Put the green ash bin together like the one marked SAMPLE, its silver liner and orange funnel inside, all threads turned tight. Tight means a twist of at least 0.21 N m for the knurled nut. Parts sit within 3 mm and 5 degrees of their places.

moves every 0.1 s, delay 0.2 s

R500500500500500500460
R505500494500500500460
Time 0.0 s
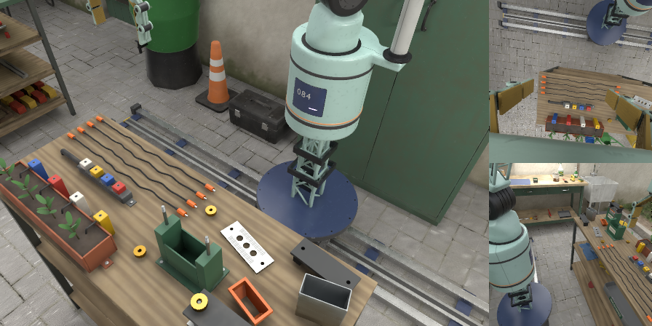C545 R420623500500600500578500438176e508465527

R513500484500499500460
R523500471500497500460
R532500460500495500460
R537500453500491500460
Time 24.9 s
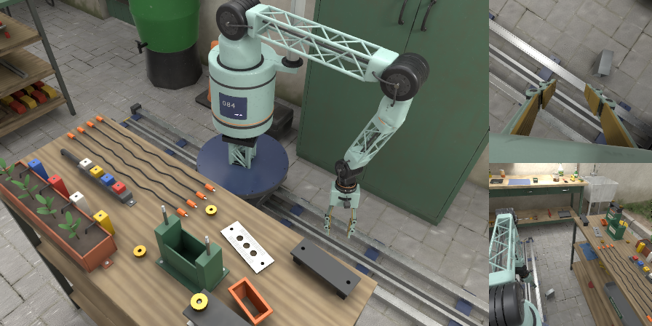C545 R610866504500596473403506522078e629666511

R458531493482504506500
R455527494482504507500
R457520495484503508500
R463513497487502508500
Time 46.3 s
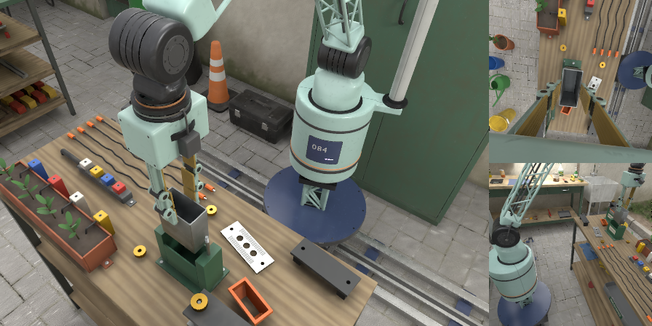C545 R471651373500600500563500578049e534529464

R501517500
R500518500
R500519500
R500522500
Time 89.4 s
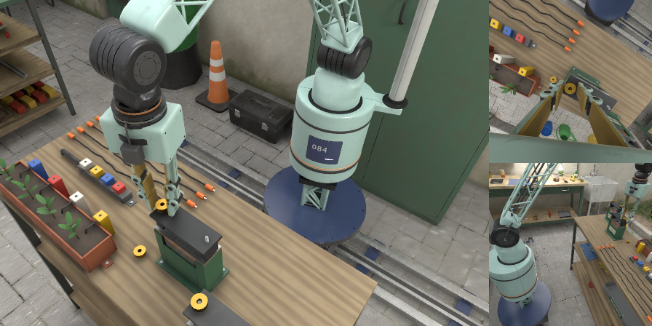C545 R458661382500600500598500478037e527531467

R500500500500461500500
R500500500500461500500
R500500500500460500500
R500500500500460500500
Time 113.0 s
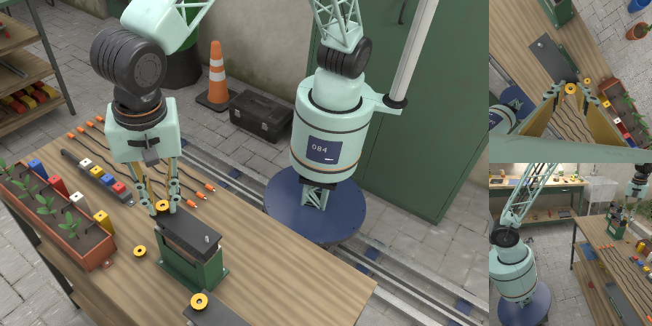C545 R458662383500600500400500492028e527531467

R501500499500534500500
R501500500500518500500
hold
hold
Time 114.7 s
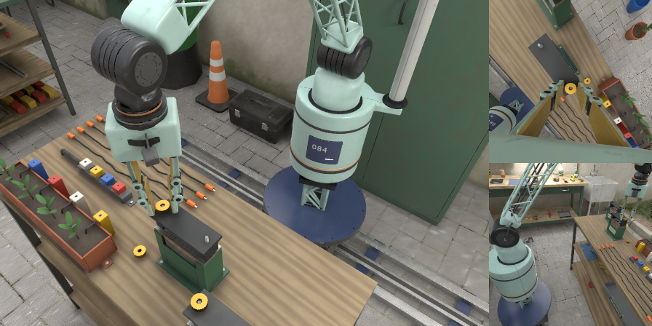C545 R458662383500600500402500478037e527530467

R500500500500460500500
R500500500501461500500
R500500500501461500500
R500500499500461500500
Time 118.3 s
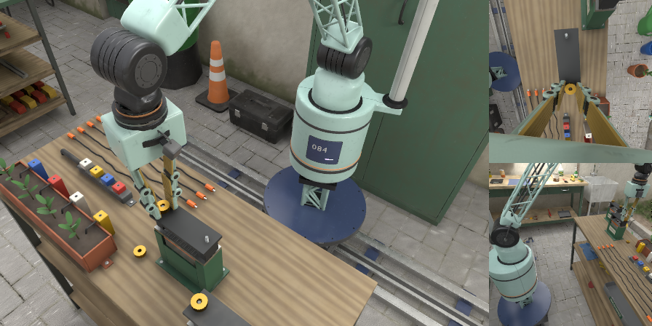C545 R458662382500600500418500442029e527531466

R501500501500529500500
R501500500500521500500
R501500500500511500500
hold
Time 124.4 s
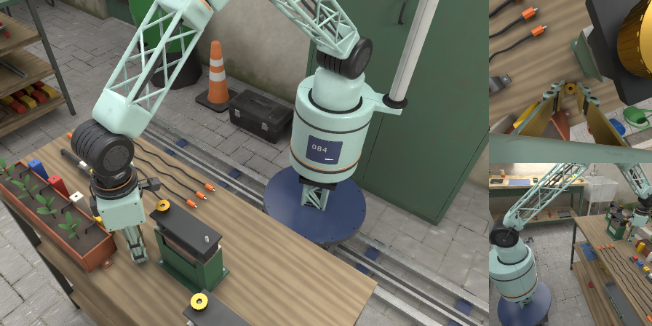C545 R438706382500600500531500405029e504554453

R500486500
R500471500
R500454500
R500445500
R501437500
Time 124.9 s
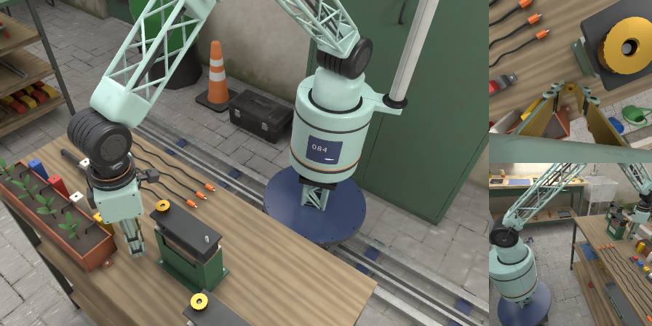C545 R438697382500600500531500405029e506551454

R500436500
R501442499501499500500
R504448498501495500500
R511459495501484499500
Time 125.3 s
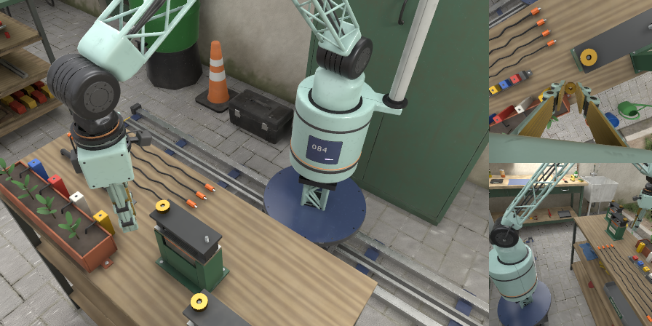C545 R438670382500600500531500405029e512542461

R516470493501473499500
R521479491500467500500
R525484490500465500500
R527490489500465499500
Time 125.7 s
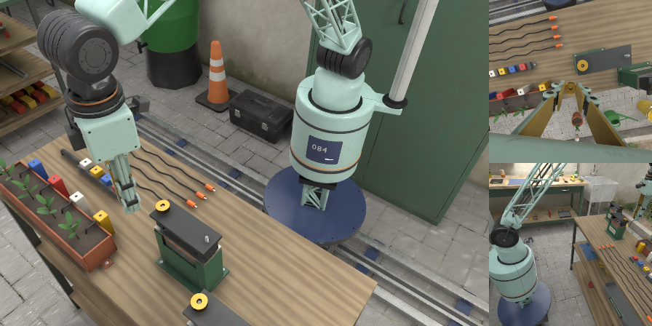C545 R443653379500600500558500418029e518536464

R527494488501465499500
R528496488500464499500
R528498488500464499500
R528499489500464499500
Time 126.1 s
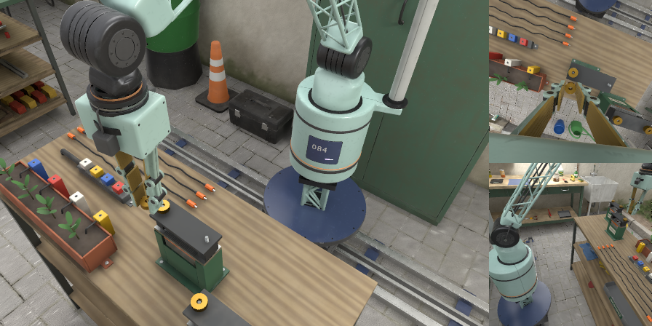C545 R455649374499600500592501461029e525533464

R528500488500465499500
R528500488500465499500
R528502488500465500500
R530504488500467499500
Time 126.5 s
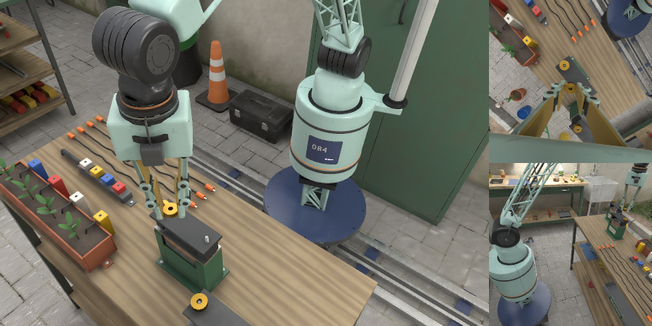C545 R469649368500600500598500522029e533531462

R530506488500473499500
R524510490500484499500
R516513493499494499500
R508513497
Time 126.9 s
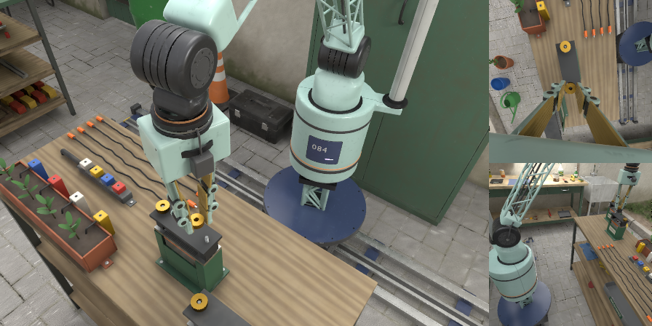C545 R481652363499600501581500558029e539530459

R502510500
hold
R499501500
hold
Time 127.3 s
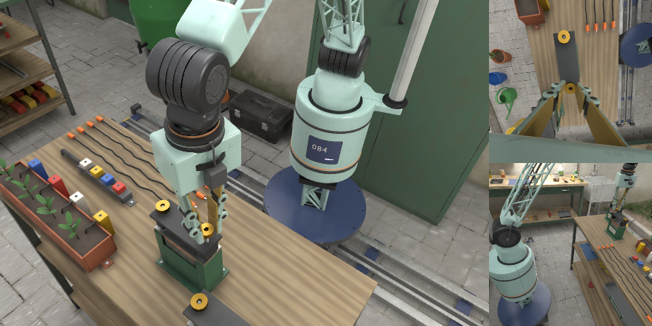C545 R483656363500600500581500559029e539531458

hold
R501503500
R501506500
R500507500500502500500
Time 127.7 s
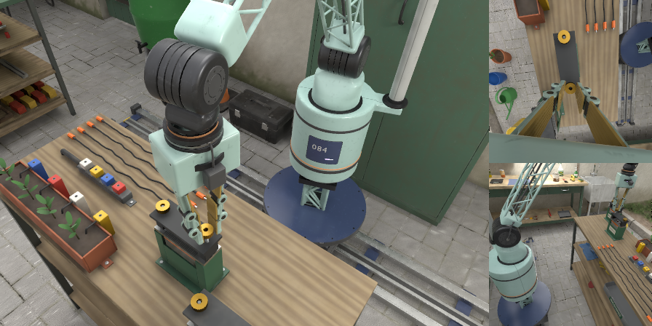C545 R483656362500600500581500559029e539531458

R499505500500505500500
R500504500500508500500
R500504500500510500500
R500504500500511500500
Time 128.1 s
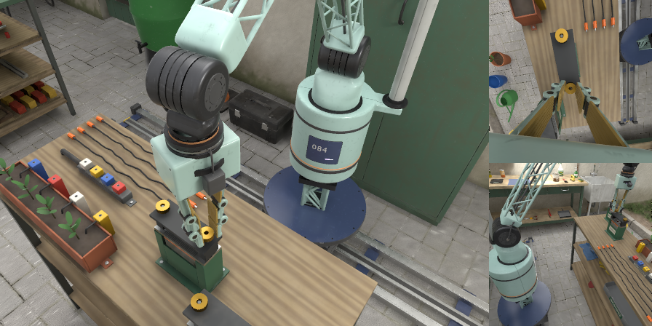C545 R483659362500600500584500555029e538531458

R500504500500511500500
R501503500500509500500
R501502500500506500500
R500502500500503500500
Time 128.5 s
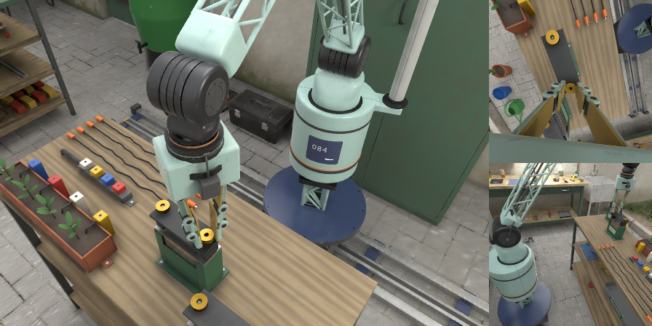C545 R483661362500600500592500539028e538532457

hold
hold
R501502500500517500500
R501502500500534500500
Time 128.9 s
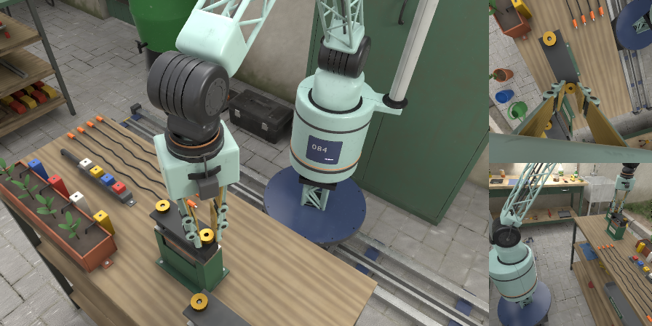C545 R483661362500600500593500536028e538532457

R501502500500539500500
R500502500500539500500
R500502500500540500500
R501502500500540500500
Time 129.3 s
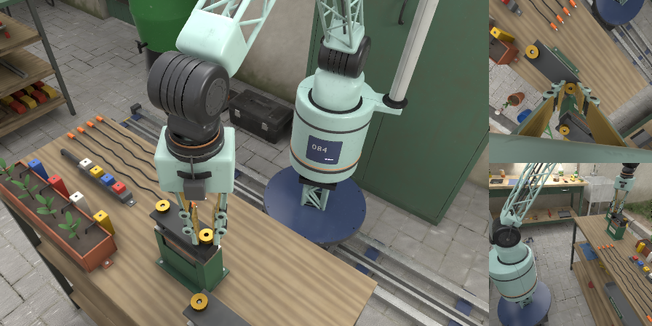C545 R483661362500600500599500489028e538532457

R501502500500539500500
R501502500500540500500
R501502500500540500500
R501502500500540500500
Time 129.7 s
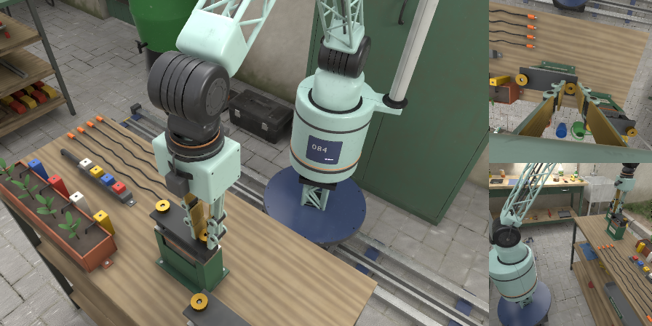C545 R483661362500600500570500428028e538532457

R501502500500540499500
R501502500500539499500
R501502500500539500500
R501502500500540500500
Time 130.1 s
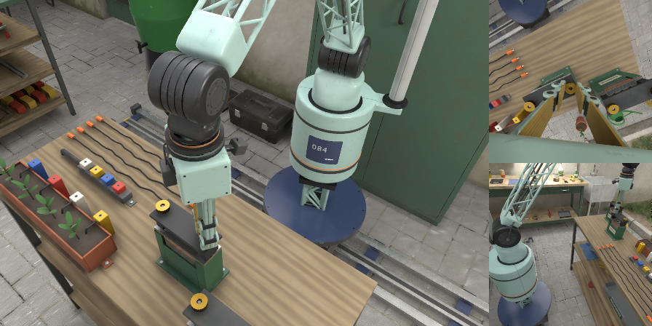C545 R483661363500600500523500403028e538532457

R501502500500540499500
R501502500500540499500
R501502500500540500500
R501502500500539500500
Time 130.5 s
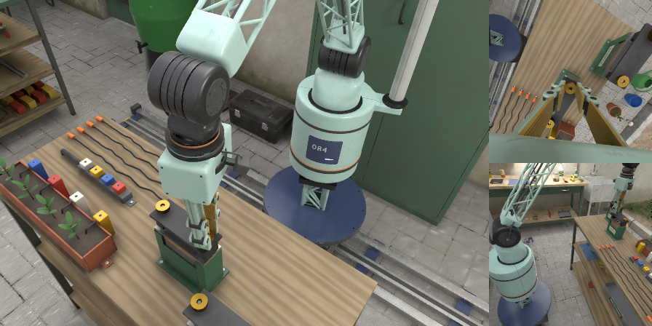C545 R483661363500600500456500410028e538532457

R501502500500539499500
R501502500500540499500
R501502500500540500500
R501502500500540500500
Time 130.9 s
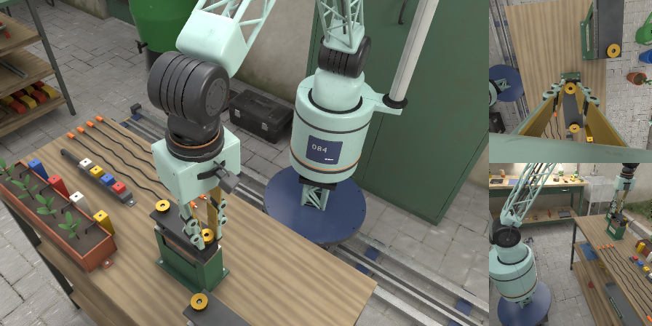C545 R483661363500600500417500445028e538532457

R501502500500540500500
R501502500500539499500
R501502500500537499500
R501502500500523500500
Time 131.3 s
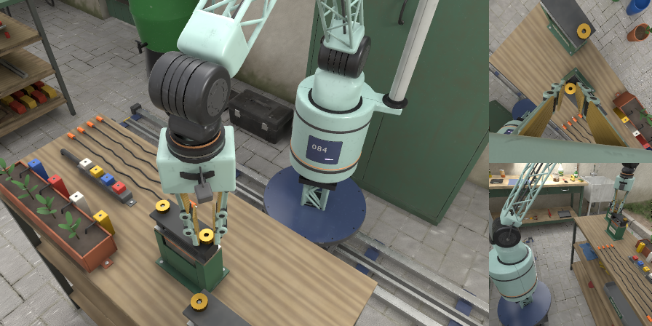C545 R483661362499600500400499503028e538532457

hold
R501502500500501499500
hold
hold
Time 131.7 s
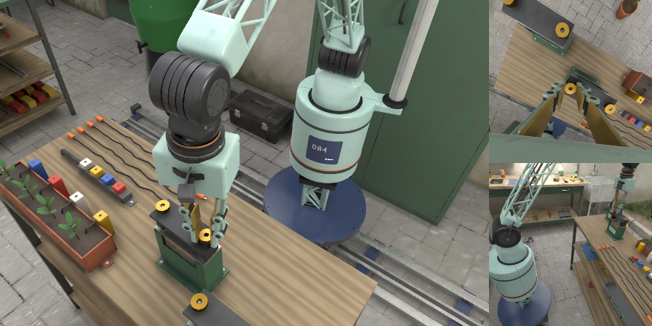C545 R483661362500600500405500530028e538532457

R501502500500500500510
R501502500500500500509
hold
hold
R500499500500497499500
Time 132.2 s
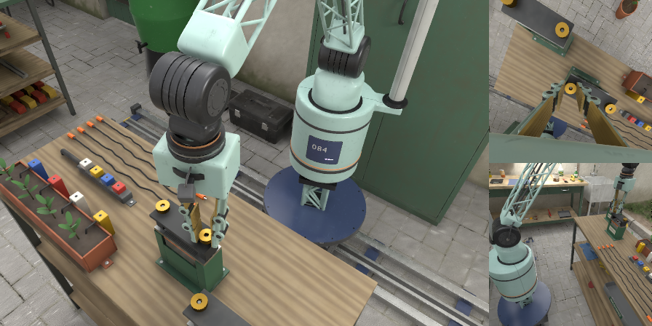C545 R483661362500600500405500531036e538532457

R499500500500483500500
R499500500500468500500
R501500500500461500500
R500500500500460500500
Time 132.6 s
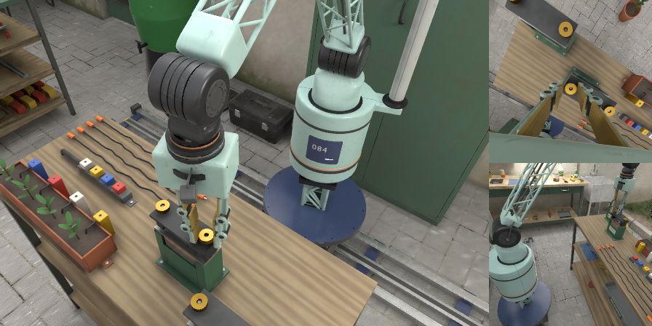C545 R483661363500600500401500513037e538532457

R500499500500459500500
R500499500500460500500
R500500500500460500500
R500500500500460500500
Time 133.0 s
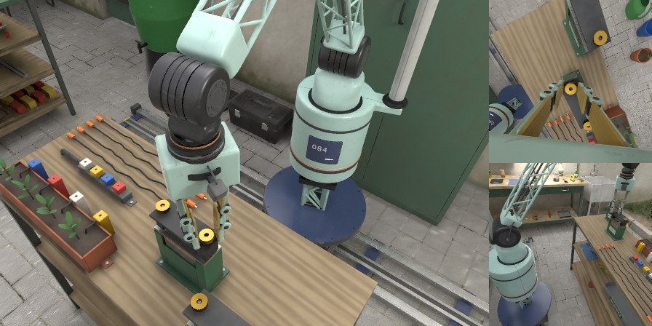C545 R483661362500600500409500459037e538532457

R500500500500460500500
R500499500500460500500
R500500500500460500500
R500500500500460500500
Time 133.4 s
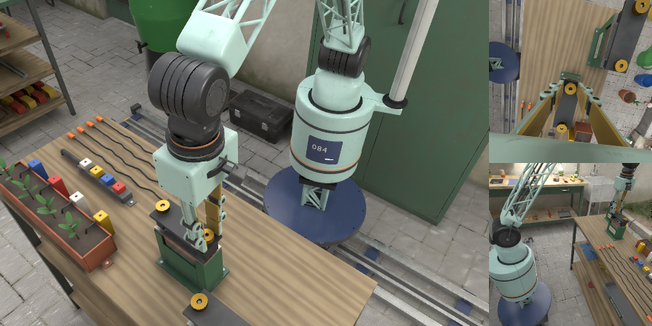C545 R483661362500600500449500414037e538532457

R500500500500461500500
R500500500500461500500
R500500500500460500500
R500500500500460500500
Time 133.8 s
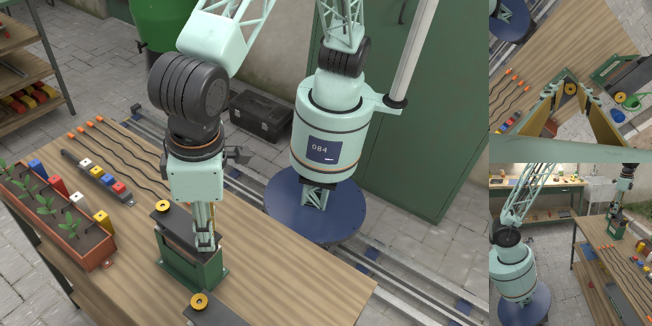C545 R483661362500600500509500400037e538532457

R500500500500460500500
R500500500500460500500
R500500500500460500500
R500500500500460501500
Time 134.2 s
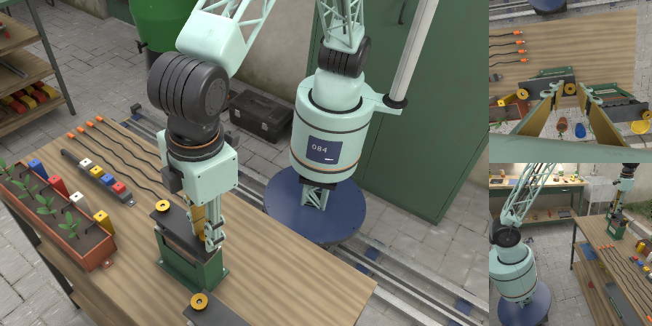C545 R483661362500600500565500424037e538532457

R500500500500460501500
R500500500500461500500
R499500500500461500500
R500500500500460500500
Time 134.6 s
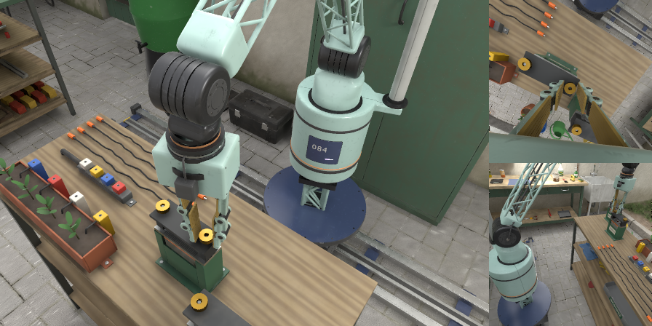C545 R483661362500600500597500476037e538532457

R501500500500460500500
R500500500500460500500
R500500500500460500500
R500500500500460500500
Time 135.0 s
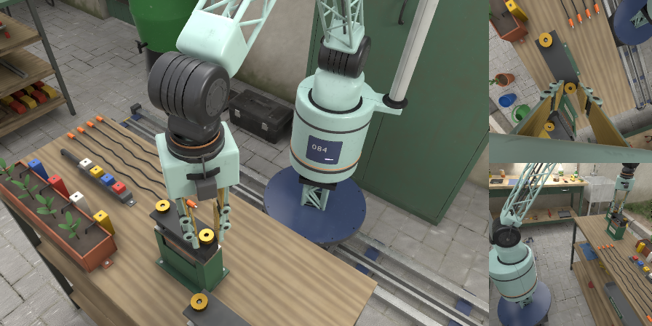C545 R483661362500600500593500537037e538532457

R500500500500460500500
R500500500500461500500
R500500500500461500500
R500500500500460500500
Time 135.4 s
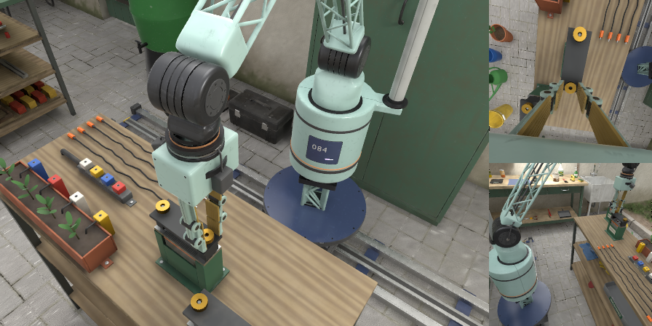C545 R483661362500600500554500584037e538532457

R500500500500460500500
R500500500500460500500
R500500500500460500500
R500500500500460500500
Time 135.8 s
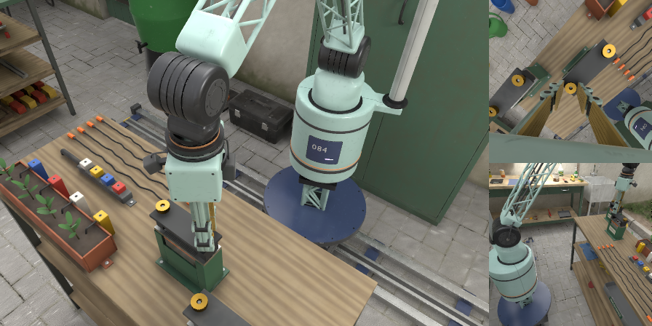C545 R483661362500600500496500600037e538532457

R500500500500460500500
R500500500500466500479
R500500500500481500500
hold
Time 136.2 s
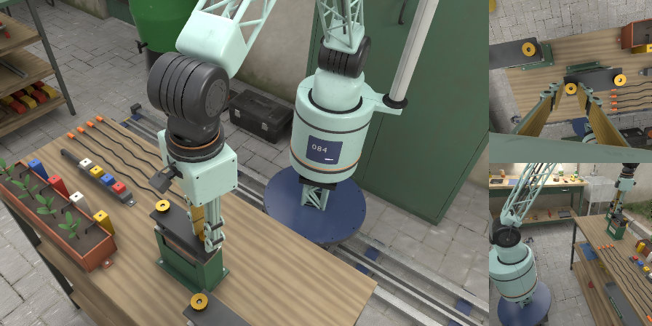C545 R483661362500600500438500578037e538532457

hold
hold
hold
R500500500499505500500
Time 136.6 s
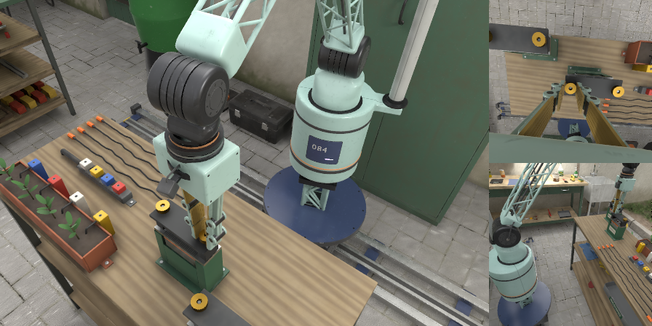C545 R483661363500600500425500567028e538532457

R500500500499521500500
R501500500500535500500
R501500499500539500500
R501500500500540500500
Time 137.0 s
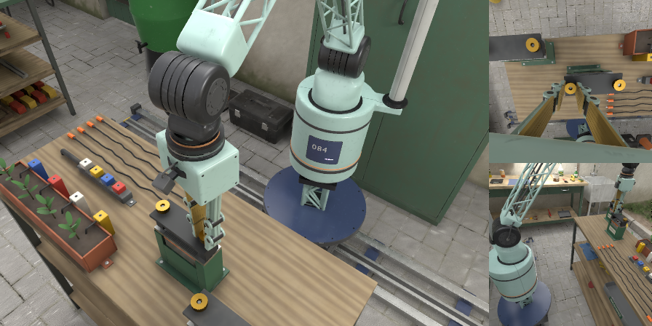C545 R483661363500600500448500585028e538532457

R500500500500540500500
R500500500500540499500
R500500500500541499500
R501500500500541500500
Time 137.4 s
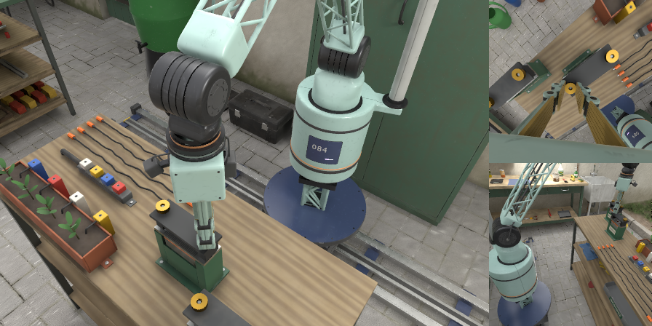C545 R483661363500600500499500600028e538532457

R501500500500540500500
R501500500500539500500
R500500500500540500500
R500500500500540500500
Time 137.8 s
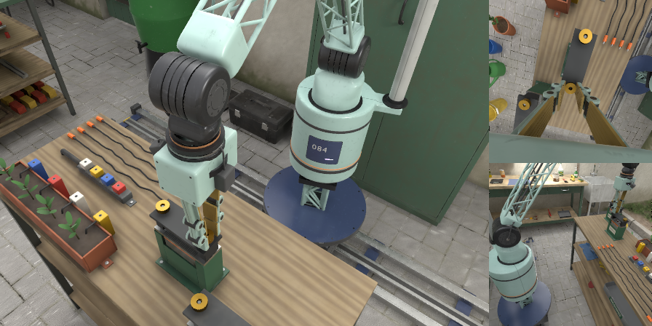C545 R483661362500600500558500582028e538532457

R500500500500540500500
R501500500500540500500
R501500500500540500500
R500500500499540500500
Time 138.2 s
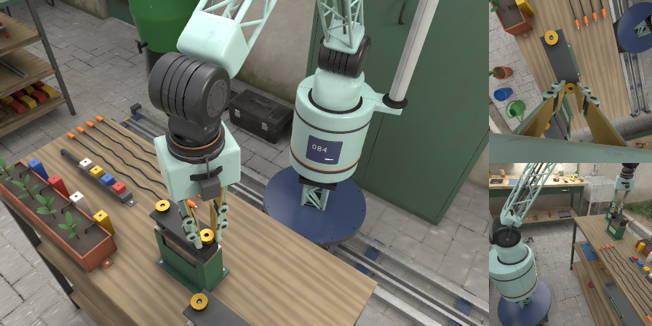C545 R483661362500600500597500525028e538532457

R500500500500540500500
R501500500500540500500
R501500500500539500500
R501500500499539500500
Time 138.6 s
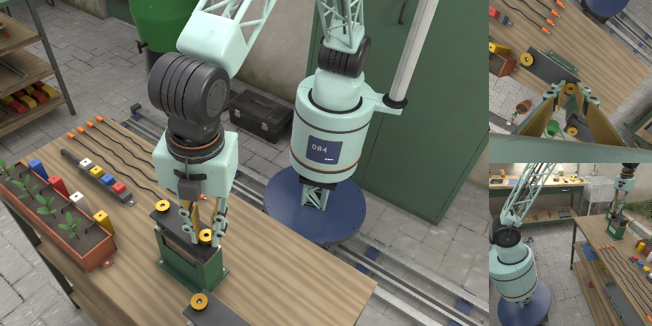C545 R483661362500600500596500471028e538532457

R501500500500540500500
R500500500500540499500
R501500500500540499500
R501500500500540500500
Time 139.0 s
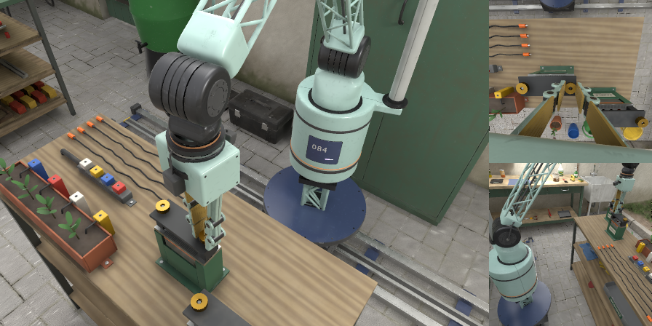C545 R483661362500600500562500421028e538532457

R501500500500540500500
R501500500500540500500
R501500500500540500500
R501500500499540500500
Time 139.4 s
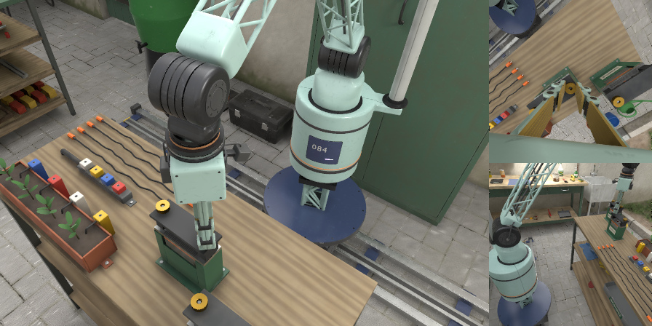C545 R483661363500600500505500400028e538532457

R501500500500540499500
R501500500500540499500
R501500500500540500500
R501500500500540500500
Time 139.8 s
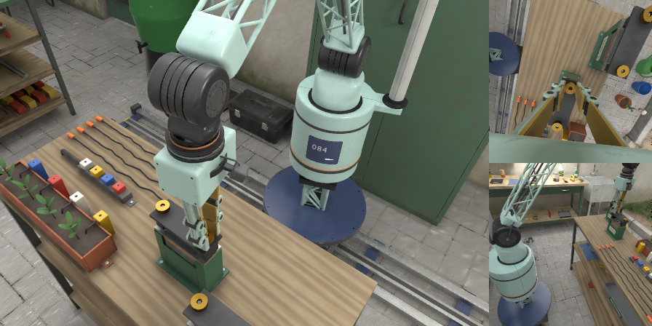C545 R483661363500600500445500416028e538532457

R501500500500540500500
R501500500499540500500
R501500500499540500500
R501500500500539500500
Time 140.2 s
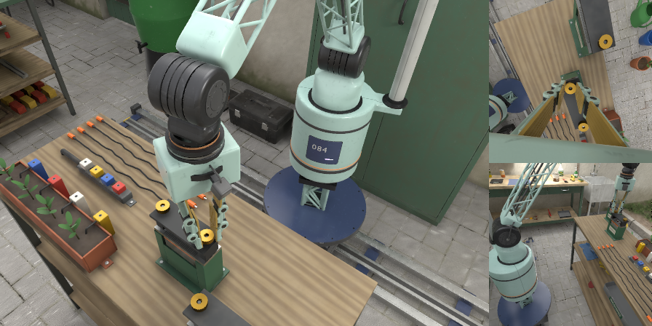C545 R483661363500600500407500464028e538532457

R501500500500540500500
R501500500500532499500
R501500500500516499500
hold
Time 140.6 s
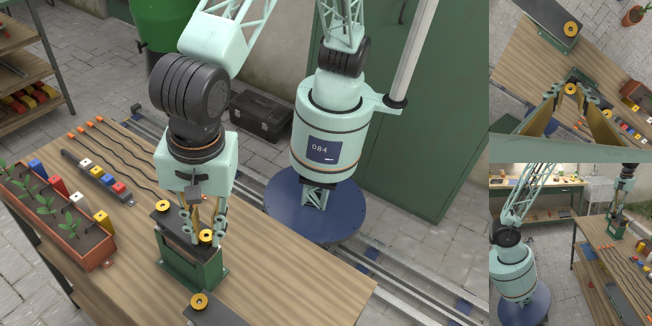C545 R483661362500600500403499523028e538532457

hold
R501500500499499500510
R501500500500499500509
hold
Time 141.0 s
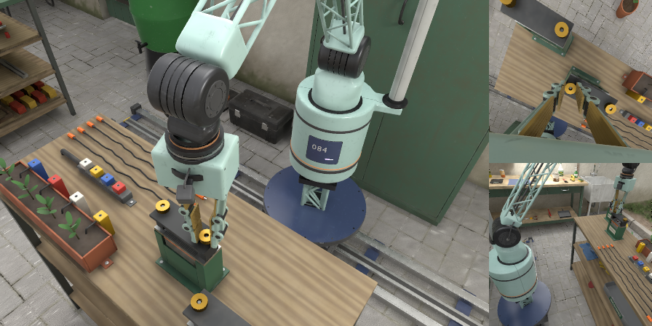C545 R483661363500600500405500531028e538532457

R500499499
R499499500500498500500
R500500500500484500500
R500500500500469500500
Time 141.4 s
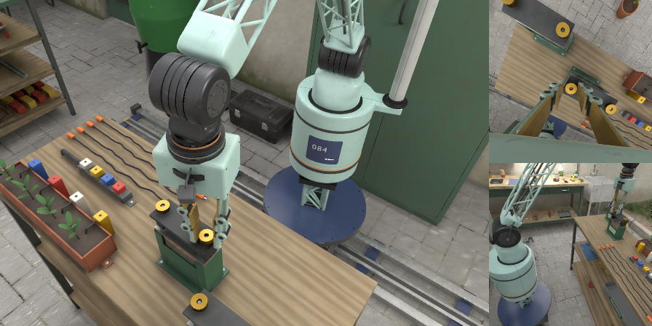C545 R483661362500600500404500529037e538532457

R500500500500461500500
R500500500500460500500
R500500500500460500500
R500500500500460500500
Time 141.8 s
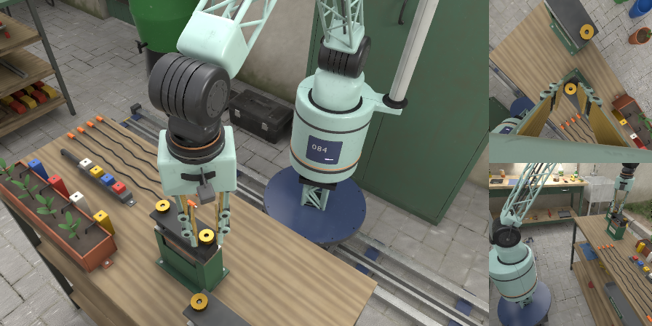C545 R483661362500600500401500483037e538532457

R500500500500460500500
R500500500500460500500
R500500500500460500500
R500500500500461500500
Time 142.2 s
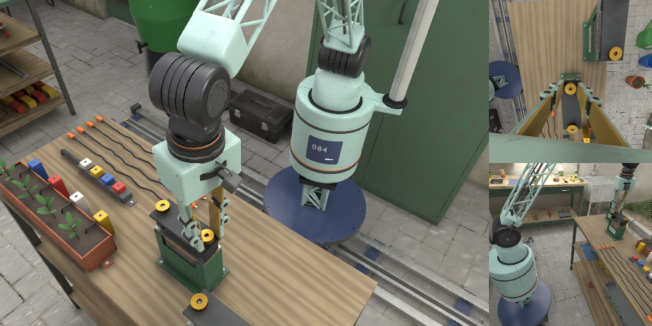C545 R483661362500600500430500429037e538532457

R500500500500461500500
R500500500500460500500
R500500500500460500500
R500500500500460500500
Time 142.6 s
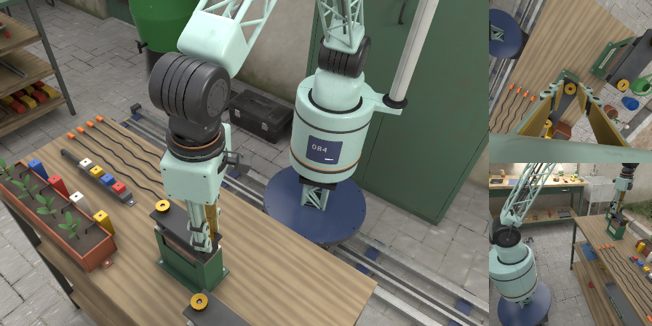C545 R483661362500600500484500401037e538532457

R499500500500460500500
R499500500500460500500
R500500500500460500500
R501500500501460500500
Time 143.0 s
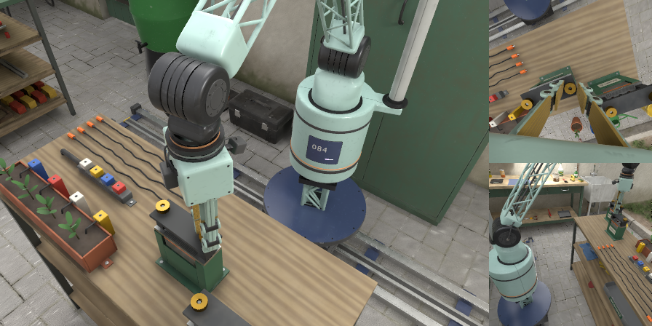C545 R483661362500600500545500410037e538532457

R500500500501460500500
R500500500500461500500
R500500501500461500500
R500500500500460500500
